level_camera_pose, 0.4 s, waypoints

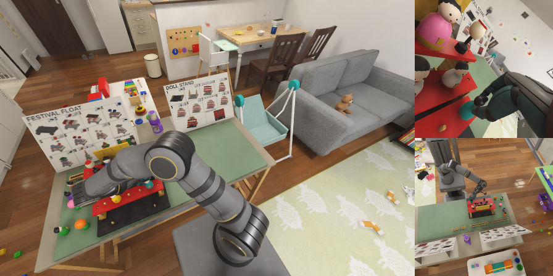R -252 592 297, 17 97 17, 65 -23 72, 9, tips 12 25 105, 13 55 105, 5 37 54. Base. Camera 728, 0 74 67, 100 0 0
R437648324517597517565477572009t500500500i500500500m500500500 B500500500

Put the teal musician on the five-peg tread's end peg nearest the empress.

R438650325513598515566480573000t501507498i501492498m500499500
